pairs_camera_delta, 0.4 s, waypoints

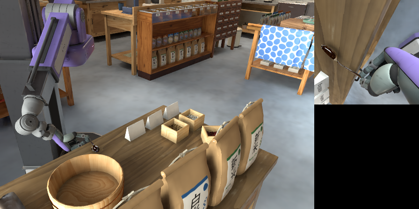R -294 142 1026, 88 -21 44, 4 93 35, 0, tips 15 42 122, 24 54 121, 5 53 122, -8 28 68, -17 30 59. Camera 1300, 3 -88 -47

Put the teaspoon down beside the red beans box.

position x=+15 y=-57 z=-38 rotation rx=-2.9 ry=-2.9 rz=-1.2 grip=+1 thumb thumb_x=+3 thumb_y=+18 thumb_z=-8 index index_x=-2 index_y=-9 index_z=-3 middle middle_x=+0 middle_y=-8 middle_z=-4 ring ring_x=+0 ring_y=+0 ring_z=-3 little little_x=+0 little_y=+1 little_z=-2
